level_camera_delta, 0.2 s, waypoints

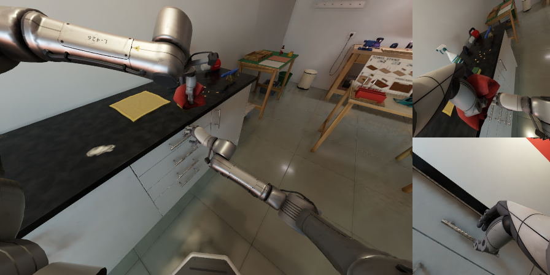R -97 514 543, -59 65 48, -51 -76 41, 32, tips 15 27 134, 25 75 135, 7 75 136, -11 75 131. L -55 249 468, 0 100 1, 1 1 -100, 5, tips 17 -38 131, 23 -66 132, 7 -53 136, -12 -52 132. Base. Head 5 43. Camera 583, 0 69 73, 100 0 0

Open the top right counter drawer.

R474532522501501501501t500499500i500500500m500499500 L501500500499500501495t500486495i500500500m499510495r500501500 B500500499 E500500
